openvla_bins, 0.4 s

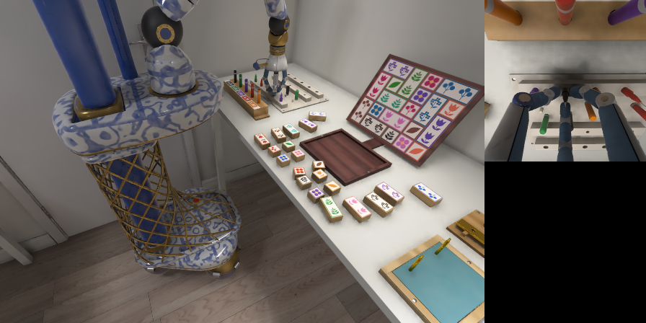R 136 -302 1049, 2 75 66, 8 -66 75, 20, tips 0 -18 147, 15 9 147, -16 9 147. Base. Camera 1312, -2 -76 -65

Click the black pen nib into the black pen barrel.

128 128 128 128 128 128 0 128 137 124 118 122 123 138 122 123 128 128 128
